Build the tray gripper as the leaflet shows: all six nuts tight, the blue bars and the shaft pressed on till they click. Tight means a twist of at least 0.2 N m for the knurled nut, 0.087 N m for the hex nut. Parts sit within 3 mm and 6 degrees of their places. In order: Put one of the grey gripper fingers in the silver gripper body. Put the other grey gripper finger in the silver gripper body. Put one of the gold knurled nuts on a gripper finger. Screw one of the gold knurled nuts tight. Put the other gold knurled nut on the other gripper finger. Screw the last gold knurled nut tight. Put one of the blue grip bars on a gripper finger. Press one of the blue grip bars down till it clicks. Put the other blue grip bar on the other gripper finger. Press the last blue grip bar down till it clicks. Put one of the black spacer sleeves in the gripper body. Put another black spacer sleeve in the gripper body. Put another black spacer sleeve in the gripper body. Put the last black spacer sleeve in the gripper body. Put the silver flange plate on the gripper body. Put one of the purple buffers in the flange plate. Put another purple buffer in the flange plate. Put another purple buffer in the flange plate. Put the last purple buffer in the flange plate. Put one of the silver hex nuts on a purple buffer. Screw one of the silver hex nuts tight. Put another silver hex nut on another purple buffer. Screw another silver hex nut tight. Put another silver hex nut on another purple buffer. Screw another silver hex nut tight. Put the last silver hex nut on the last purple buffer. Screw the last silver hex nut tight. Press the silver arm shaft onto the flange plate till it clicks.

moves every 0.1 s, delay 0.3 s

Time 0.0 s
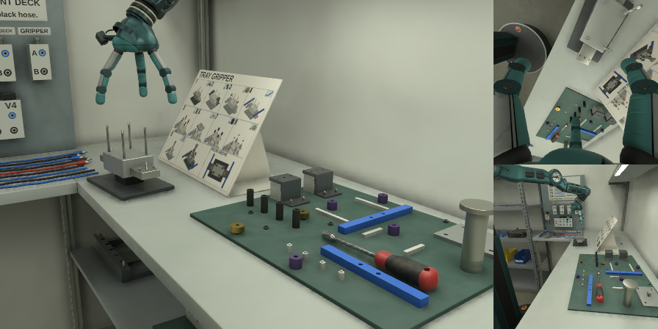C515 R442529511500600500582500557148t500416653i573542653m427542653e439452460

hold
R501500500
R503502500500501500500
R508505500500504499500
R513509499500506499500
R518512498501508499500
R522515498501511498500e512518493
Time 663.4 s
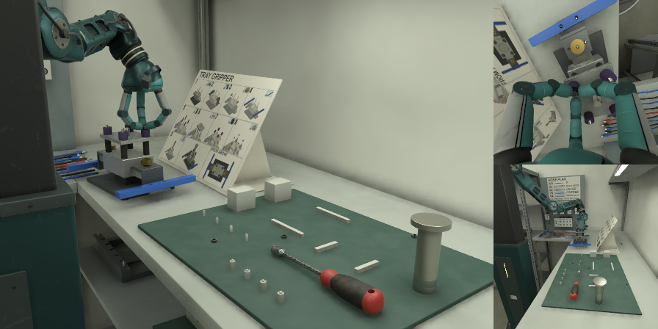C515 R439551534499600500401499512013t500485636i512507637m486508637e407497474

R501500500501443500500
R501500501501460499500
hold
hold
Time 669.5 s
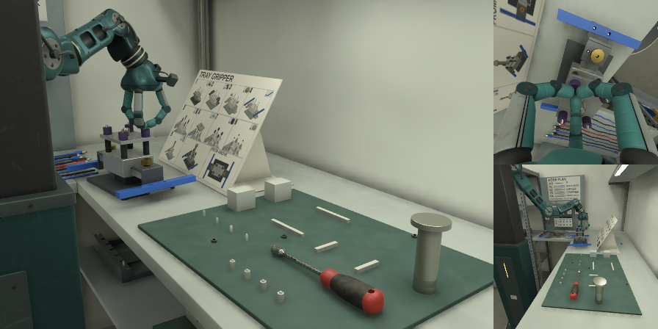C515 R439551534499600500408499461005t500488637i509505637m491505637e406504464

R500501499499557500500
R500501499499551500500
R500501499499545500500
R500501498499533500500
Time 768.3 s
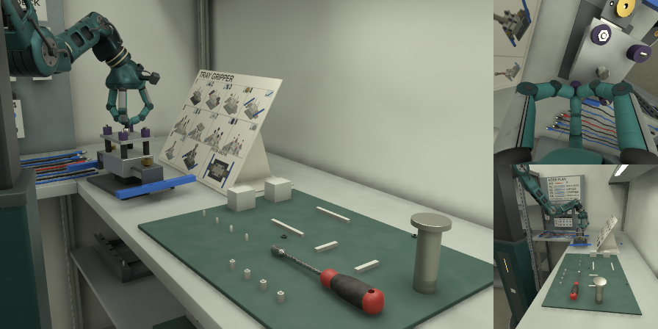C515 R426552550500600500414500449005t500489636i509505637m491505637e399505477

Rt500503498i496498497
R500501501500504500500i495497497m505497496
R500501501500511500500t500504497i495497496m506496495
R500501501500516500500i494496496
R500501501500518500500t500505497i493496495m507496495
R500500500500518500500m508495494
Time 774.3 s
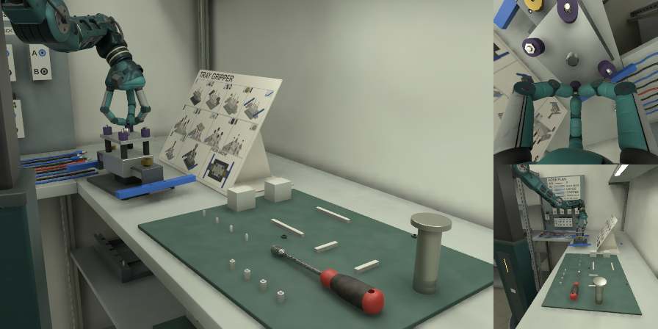C515 R426552550501600500413500548013t500486636i512507636m487508636e401490494

Rt500497500i502501500m498501500
Ri502501500
hold
R500500500500496500500
R500500500500478500500
R499501500500458500500
R499500499499448500500
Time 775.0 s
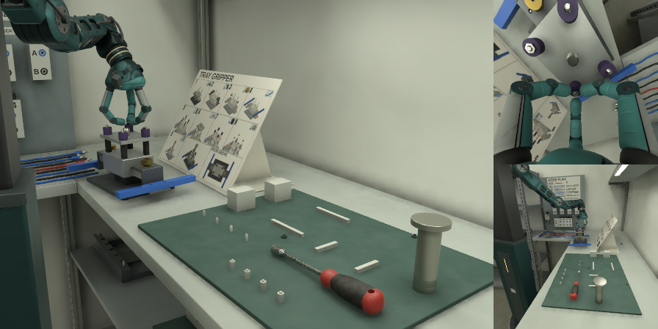C515 R426552550501600500412500548018t500483636i514508636m485509637e401490494

R500500499500446500500
R501500499500445500500
R501500499500445500500
R501500500500445500500
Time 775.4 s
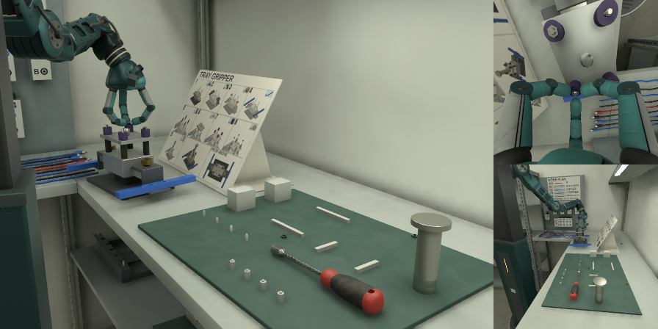C515 R426552550500600499400500501018t500483636i515508636m485509637e399498486

R501500500501449500500
R501500500501467500500
hold
hold
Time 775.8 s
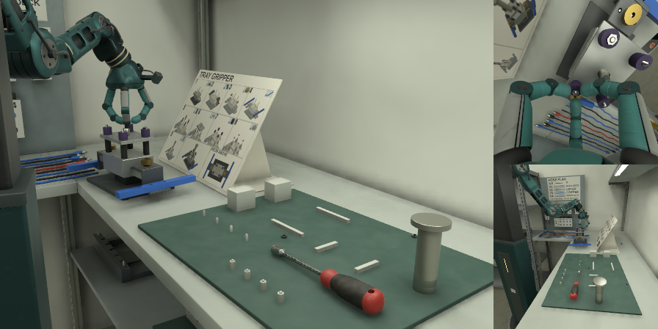C515 R426552550500600499429500430018t500483636i515508636m485509637e400506475

hold
hold
hold
Rt500505500i496498500m504497500
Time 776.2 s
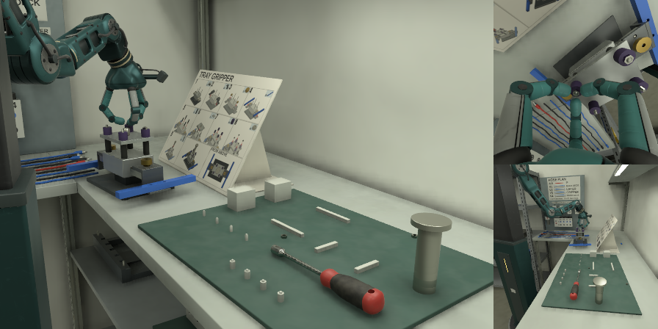C515 R426552550501600500452500412018t500483636i515508636m485509637e402508472

hold
Ri496498500m504497500
Rt500504501i496497500m505497500
Rt500504501i496498500m505497500
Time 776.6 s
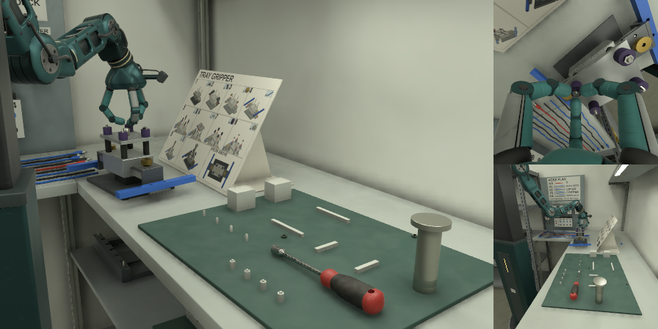C515 R426552550500600500451500413014t500485636i513508636m486508637e402508472

R500500500500504500500t500502500i500500499m502499500
R500501500500523500500t500502497i495497496m505497496
R499502500499544500500
R499501500500556500500t500504497i494496497m506497495
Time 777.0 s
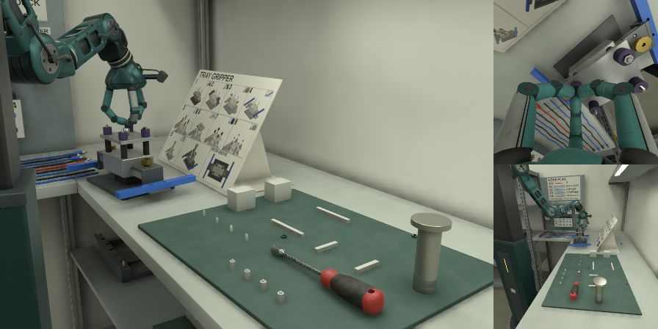C515 R426552550501600500451500413006t500489637i510506637m490506638e402508472

R500501500500558500500t500505498
R500501500500559500500i493496497m507496496
R500501500499559500500t500506497i493496496m508496495
R499501501499559499500i492495495m508495494
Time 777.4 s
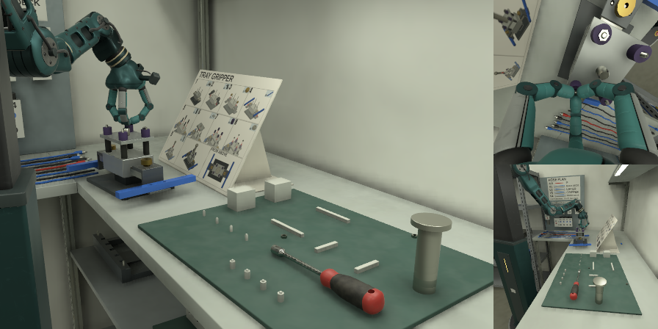C515 R426552550500600500409500458006t500488636i510506636m491505637e399505477

R500502501499557500500t500506496i492495494m509495493
R500502500500549500500
R500502500500541500500t500507496i491495494m510494493
R500502501499536500500t500507495i490494493m510494492
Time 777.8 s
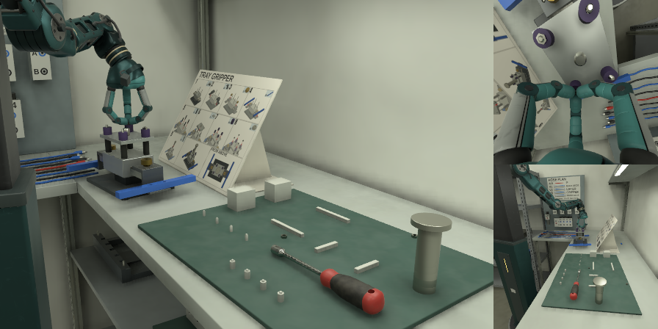C515 R426552550501600500408500539005t500489636i509505637m491505637e400494490

R500501500499525501500
R500501500500512501500t500508495i489493492m512493491
Rt500509494i488493491m512493490
hold
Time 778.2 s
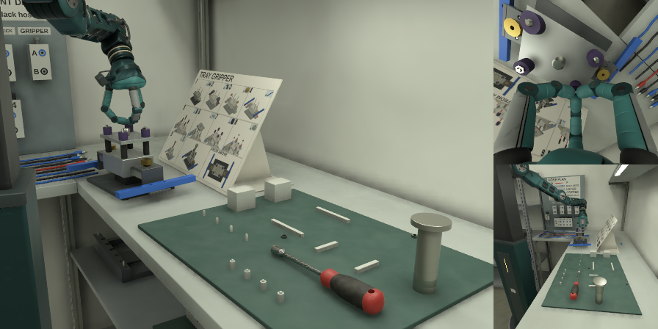C515 R426552550501600500444501583005t500489636i509505637m491505637e404478502

hold
Rt500504497i494497496m506497496
R500502500500499501500t500499500i500500501m500500501
R500502500500489501500i501501500m499501500
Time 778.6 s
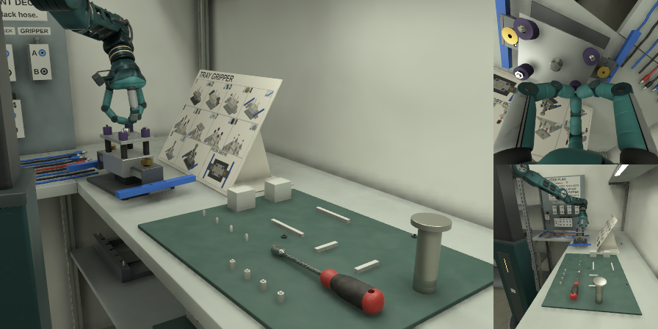C515 R426552550501600500449501586005t500489636i509505637m491505637e405474504

R500502500500476501500t500498500i502501500m498501500
R499502500500467500500t500497500i503502500m497502500
R499501500500460500500t500496500i503502500m497502500
R499500500500451500500
R500500499500445500500t500499500m498501500
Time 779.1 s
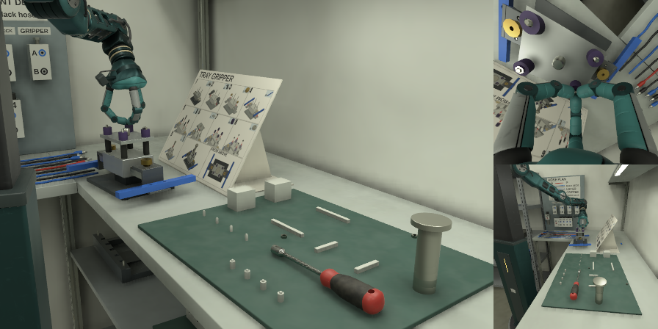C515 R426552550500600500436500577007t500488636i510506637m490506637e404480501

R500500499500442500500
R500500499500442500500
R500500500500441500500
R500500500501441500500
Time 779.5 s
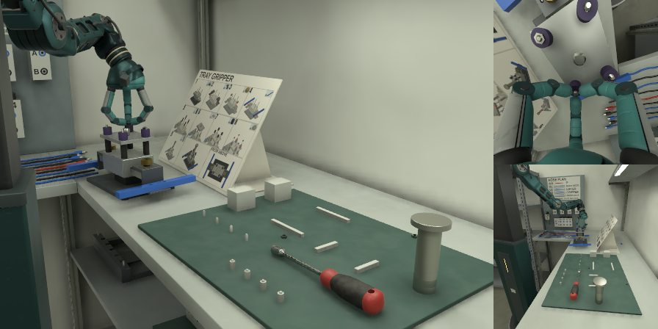C515 R426552550500600499402500521013t500485636i513507637m487507637e399495489

R501500500501442500500
R501500499501453500500
R501500500501474500500
hold
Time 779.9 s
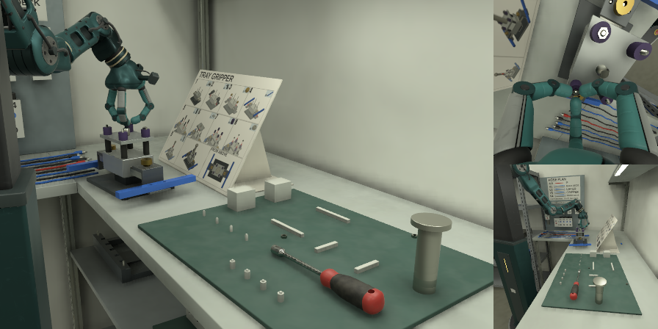C515 R426552550500600499419500441014t500485636i513508637m487508637e400505477

R500501500
hold
hold
hold
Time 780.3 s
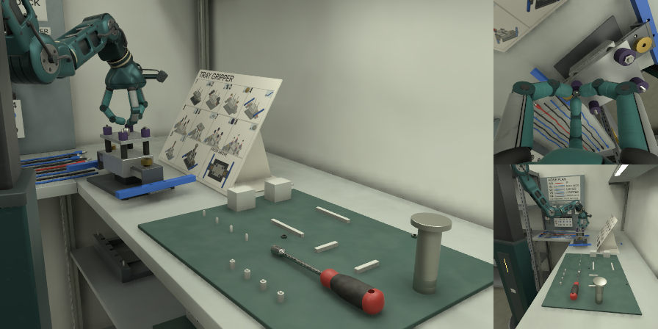C515 R426552551501600500452501412014t500485636i513508637m487508637e402508472

R500500499
R500500499499500500500
hold
hold
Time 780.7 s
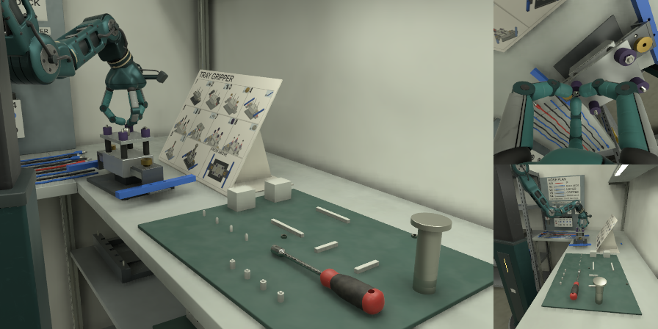C515 R426552550501600500452501413014t500485636i513508637m487508637e402508472

hold
Rt500505501i496497500m505497500
hold
Rt500505500i495497500
Rt500500499i495497499m505497499
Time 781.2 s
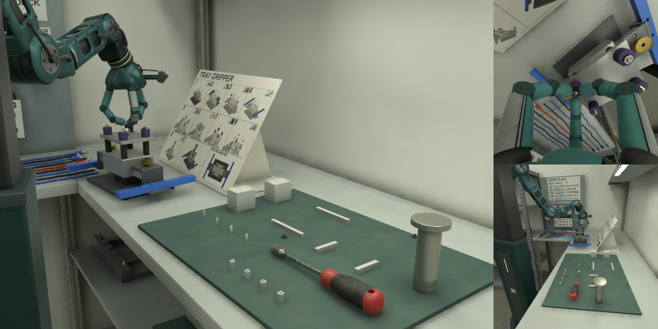C515 R426552550501600499452500413014t500485636i513508637m487508637e402508472

Rt500504497i496497496m505497496
hold
hold
Ri496497497m505497496
Ri495497496
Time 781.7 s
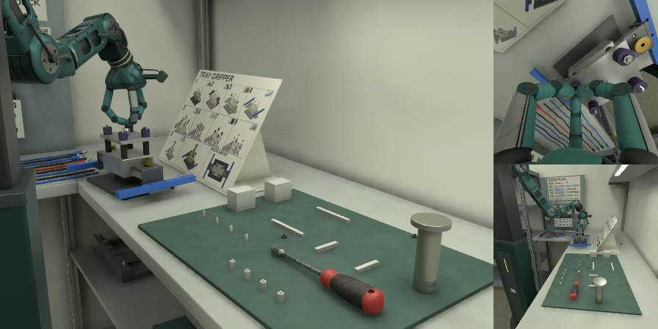C515 R426552550501600500452500413005t500489636i509505637m491505637e402507472

Rt500505497i494497496m506496495
Ri494496495m507496494
hold
R500501500500503500500t500506496i492495494m508495493
R500501500500510500500
R500501500500516500500t500507496i491495493m510494492
R500501500500518500500
R500501500500519500500t500508495i490494492m511493491
R500501500500519500500t500509494i489493491m512493490
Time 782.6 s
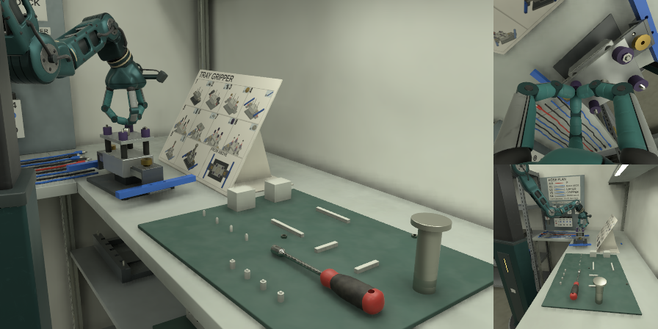C515 R426552550501600500447500415005t500489636i509505636m491505637e401507473

R500501500500519500500
R500501500500519500500i488493490m513492489
R500501500500516500500t500510493i487492489m514492488
hold
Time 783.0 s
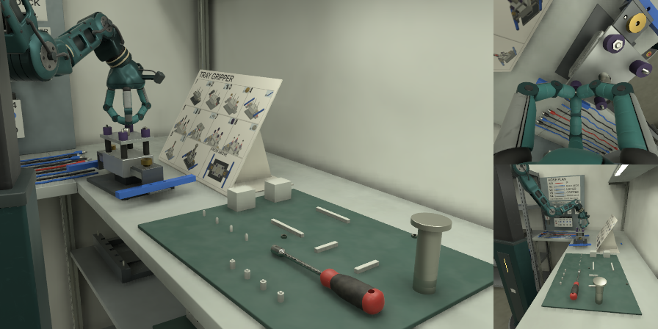C515 R426552550500600500427500432005t500489636i509505636m491505637e400506475

Rt500511493i486491488m515491487
Rt500512492i485491487m515491486
Ri484491486m516490485
Rt500507495i491494493m510494492
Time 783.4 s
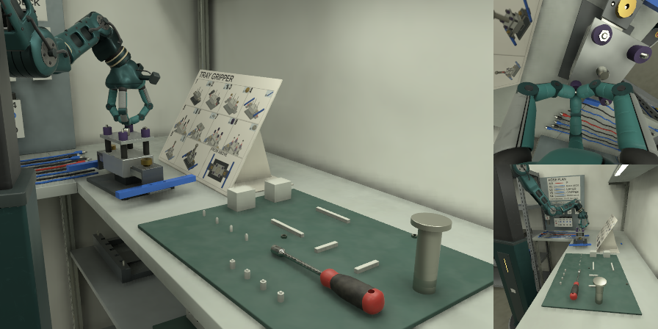C515 R426552550500600500415500448005t500489636i510506636m491505637e399505477

Rt500501499i499499499m501499499
Rt500499500i501500500m499500500
Rt500498500i502501500m498501500
Rt500497500i502501500m498501500
Rt500496500i503502500m497502500
hold
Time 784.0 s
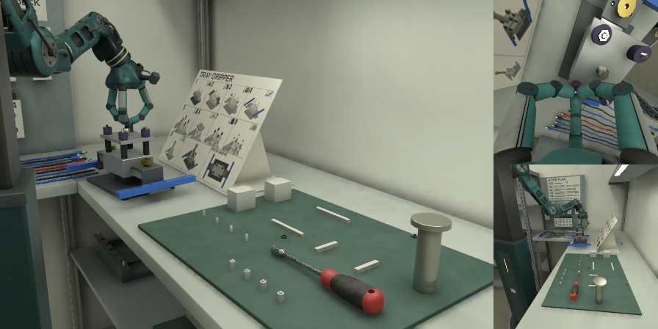C515 R426552550500600500415500448006t500489636i510506636m490506637e399505477

Rm498501500
hold
hold
R500500500
hold
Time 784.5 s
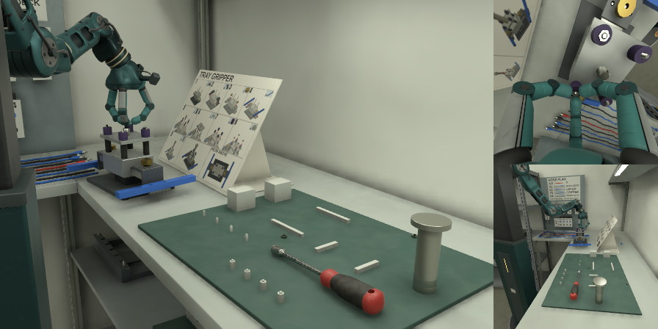C515 R426552550500600500415500448014t500485636i513507636m487507637e399505477

R500500500500497500500
R500500500500489500500
R500500500500486500500
R500500499500491500500
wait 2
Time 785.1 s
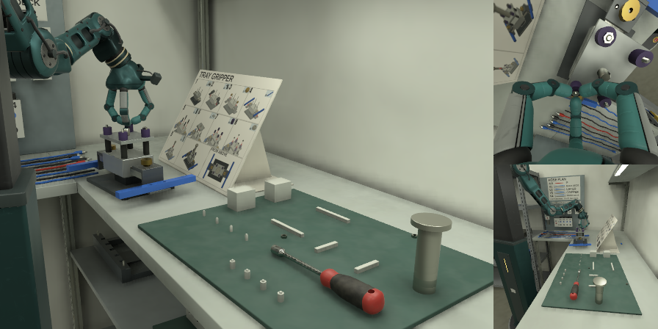C515 R426552550500600500420500440014t500485636i513507636m487507637e400505476

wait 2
Rt500502500i498499500m502499500
Rt500505500i496498500m504497500
hold
Rt500505500i496498500m505497500
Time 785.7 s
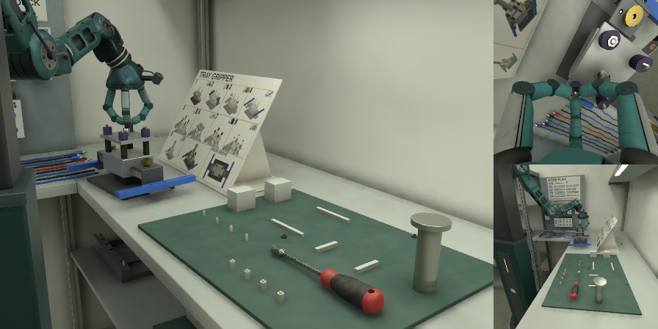C515 R426552550500600500423500436014t500485636i513507636m487507637e400506475

Rt500499500i496498500m501500500
Rt500500499i499500500m501499499
Rt500503497i496497496m505497495
hold
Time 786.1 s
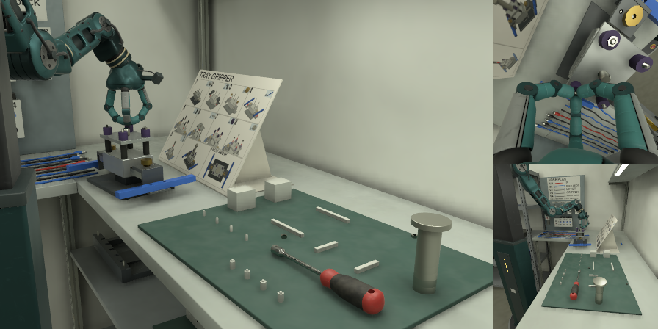C515 R426552550500600500423500436006t500489637i510506637m490506637e400506475

Rt500504498m505497497
hold
R500501500500501500500
R500501500500507500500
R500501500500513500500
R500501500500517500500m505497496
R500501500500518500500t500504498i495497497m506496496
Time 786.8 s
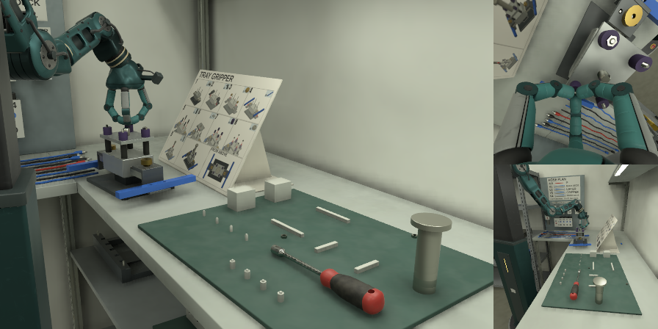C515 R426552550500600500422500437005t500489636i509505636m491505637e400506475

R500501500500519500500t500505497i494496496m507496495
R500501500499519500500i493496495m507495494
R500501500499519500500
R500501500500518500500t500507496i492495494m509494493
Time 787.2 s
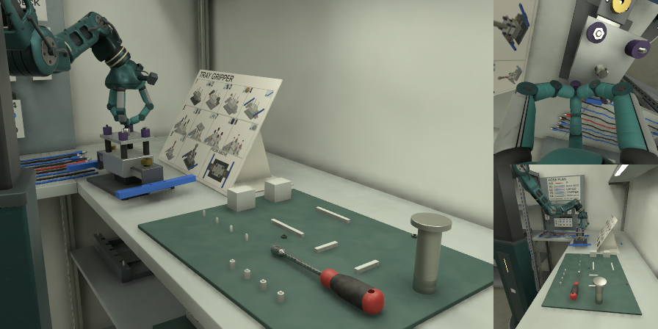C515 R426552550500600500410500457006t500488636i509505636m490506637e399504478

R500501500500512500500i491495493m510494493
hold
Rt500508495i489494492m511493492
Ri489493491m512493491
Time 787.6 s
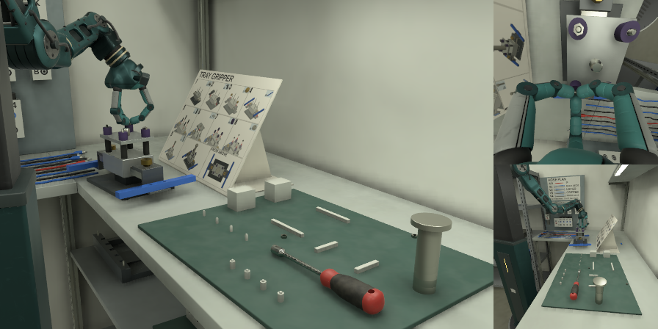C515 R426552550500600500402500481006t500488636i510505636m490506637e399502482

Rt500507495i491494492m510494492
Rt500503498i496498497m504498497
Rt500499500i501500500m499500500
Ri501501500
Rt500497500i502501500m498501500
Rt500497500i503502500m497502500
R500501500t500497500
Rt500499500
hold
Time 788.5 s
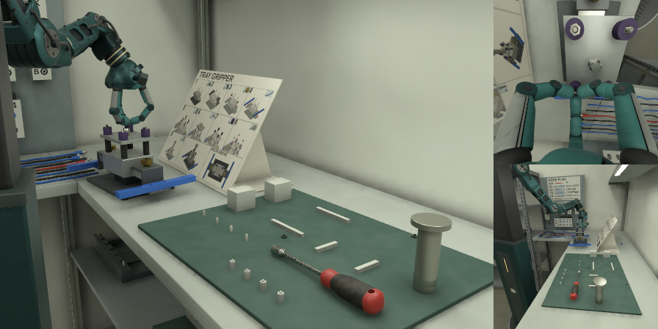C515 R426552550500600500401500483008t500487636i510506636m490506637e399501482

hold
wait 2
R500499501
hold
hold
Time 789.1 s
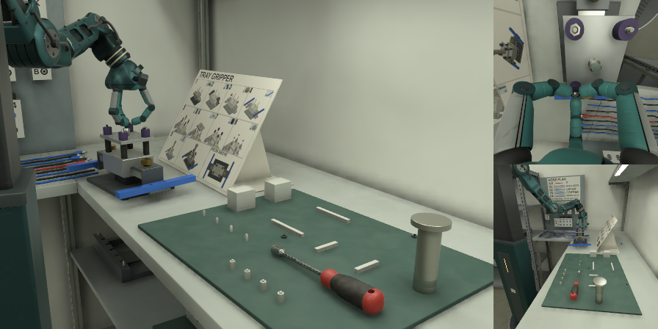C515 R426552550500600500401500483013t500485636i513507636m487508637e399501482

hold
R499490500t500497500i503502500m497502500
R499480499
R498472494t500497500
R497471487
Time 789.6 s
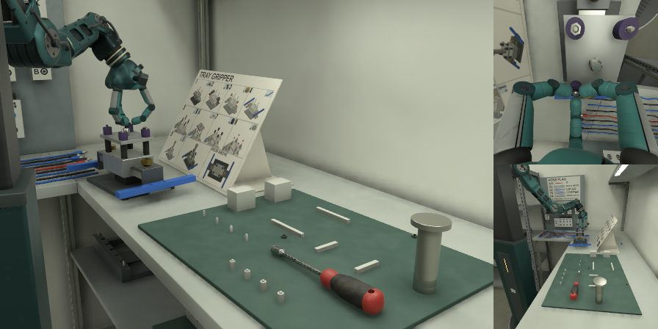C515 R426552550500600500401500483014t500485636i513507636m487508637e399501482

R494478481
R494488479
R496496486
R499499494
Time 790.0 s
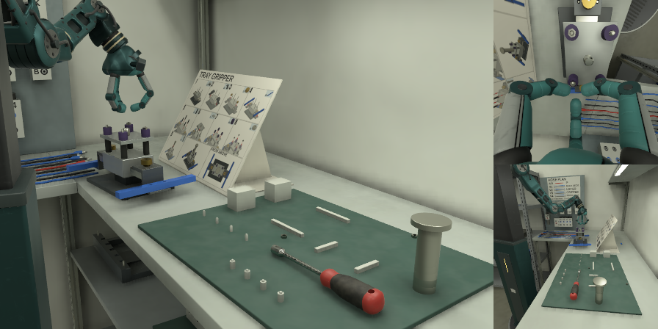C515 R425542548500600500401500483020t500482636i516509636m484509637e399502482

hold
hold
hold
hold
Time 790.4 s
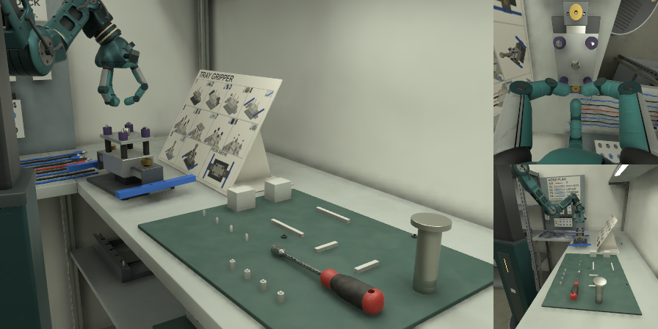C515 R424539542500600500401500483020t500482636i516509636m484509637e398504478

B500500505
B500500518
R499500501 B500500537
R498500501 B500500553
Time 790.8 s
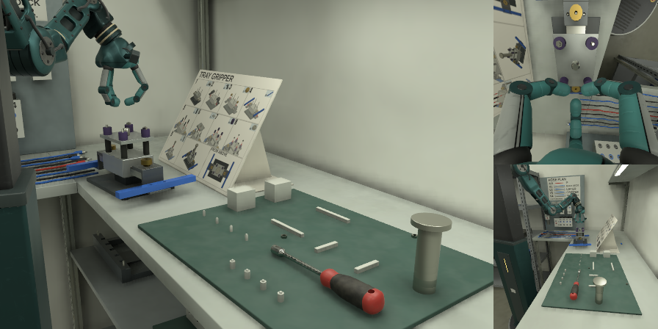C515 R424539542500600500401500483020t500482636i516509636m484509637e398504478

B500500562
R498500500 B500500562
B500500555
B500500540
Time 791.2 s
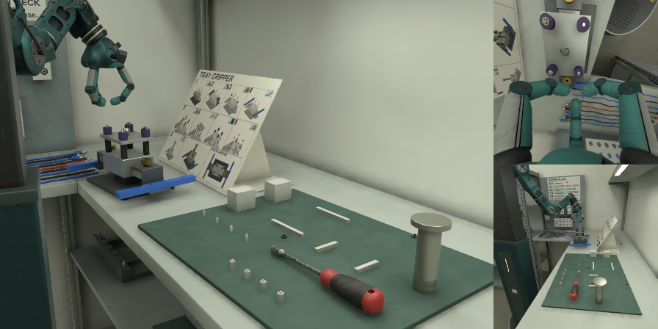C515 R412539544500600500403500474020t500482636i516509636m484509637e391504478

B500500521
R502500500 B494500506
R503500500 B482500499
B466500498
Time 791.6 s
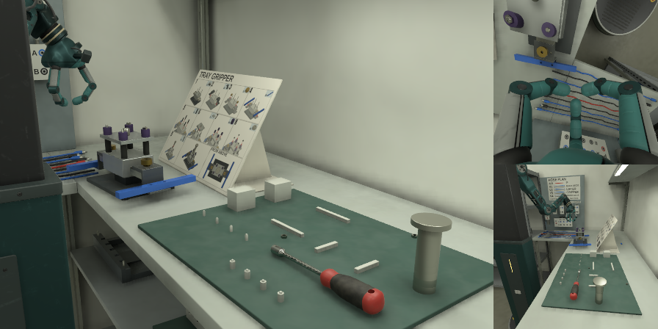C515 R390539545500600500409500459020t500482636i516509636m484509637e381504476

B453500499
B445500500
R502497495 B442500500
B446500500
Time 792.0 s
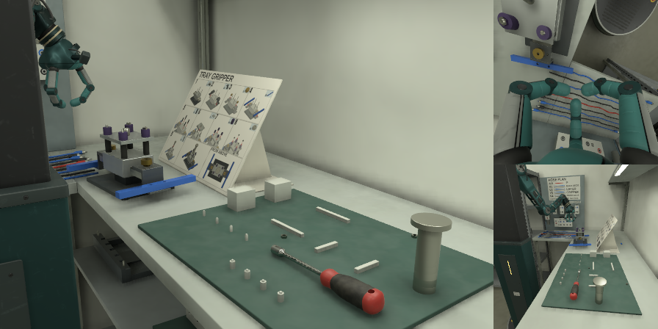C515 R392540540501600499409500458020t500482636i516509636m484509637e384504470

B455500500
B469500500
B485500499
B497500497
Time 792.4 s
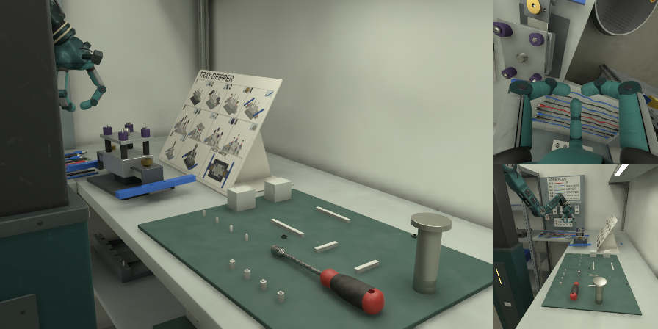C515 R405538518500600500409500459020t500482636i516509636m484509637e396504451

B501500491
B501500484
B501500476
R503499498 B500500469
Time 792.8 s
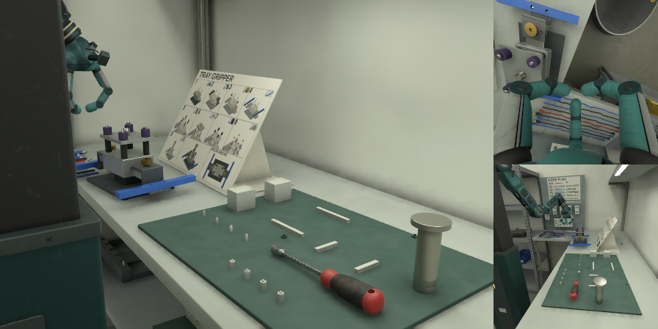C515 R410538512500600500409500459020t500482636i516509636m484509637e400504444

B500500462
R501500500500501500500 B500500456
R500500501 B500500450
B500500444
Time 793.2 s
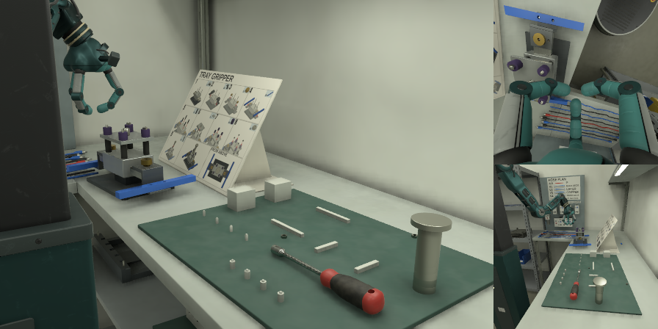C515 R417539513500600500407500464020t500482636i516509636m484509637e404504445

B500500439
B500500434
B500500429
R501500499 B500500425
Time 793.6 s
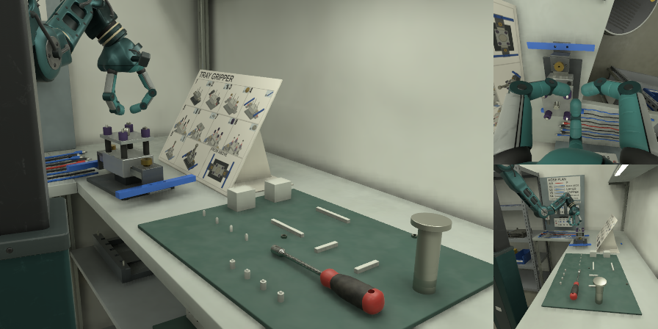C515 R437539511500600500402500479020t500482636i516509636m484509637e414504446

B500500421
B500500418
B500500416
B500500414
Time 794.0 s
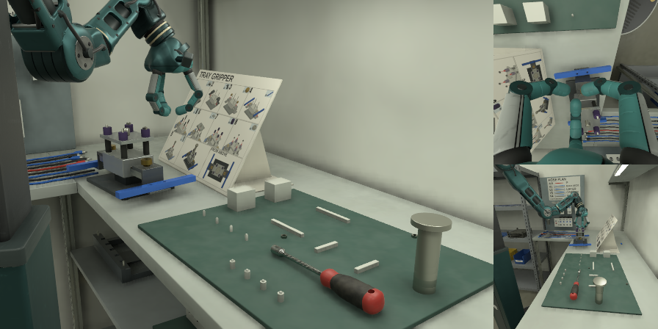C515 R463539504500600500400500499020t500482636i516509636m484509637e428504445

B500500412
B500500411
B500500410
B500500411
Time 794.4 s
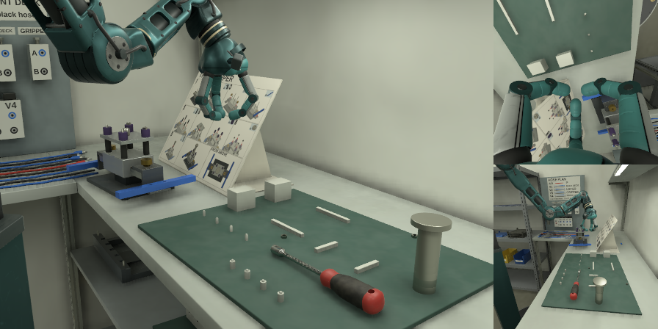C515 R492539490500600500403500523020t500482636i516509636m484509637e443504440

B500500411
B500500414
B500500415
B500500418
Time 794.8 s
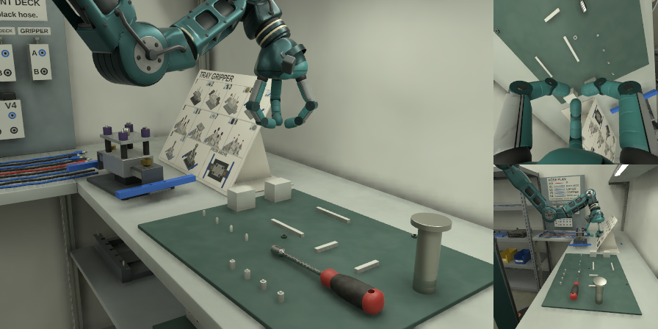C515 R518539467500600500412500547020t500482636i516509636m484509637e459504432

B500500421
B500500426
B500500430
B500500434
